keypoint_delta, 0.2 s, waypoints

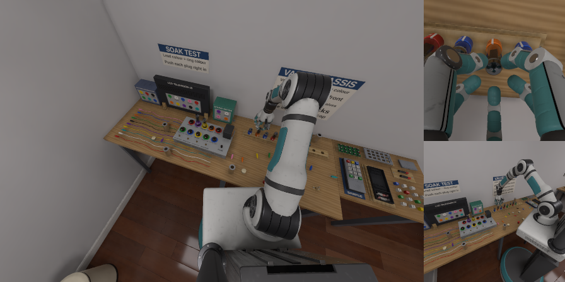R 345 773 628, 0 100 -1, -37 1 93, 36, tips 0 -26 146, 25 -8 146, 15 21 146, -16 21 146, -25 -8 147. Base. Camera 902, 0 84 55, 100 0 0

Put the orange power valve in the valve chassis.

R501531502500500500500500501i500500500m500500500r500500500l500500500
